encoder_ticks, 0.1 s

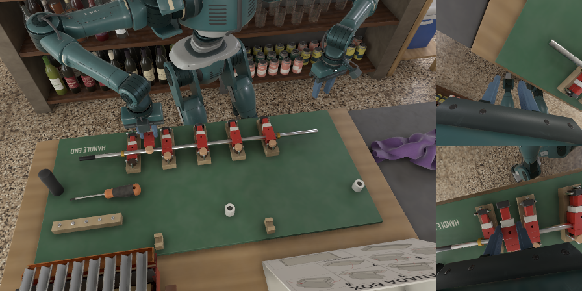R joints 72 97 -84 126 -89 84 -129, 269 -399 908, -13 6 -99, 38 93 0, 29. L joints 83 45 -87 111 -95 90 61, 420 168 928, -1 0 -100, -9 -100 0, 38. Torso joints 390. Base. Camera 920 -547 1655, -53 32 -79, 52 85 0
2871,3156,1088,3485,1040,3006,576,29,2997,2560,1055,3314,970,3073,2740,38,390,0,0,2048

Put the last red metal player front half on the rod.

2855,3214,1086,3434,1050,2990,467,0,2997,2560,1054,3313,970,3073,2740,38,390,0,0,2048
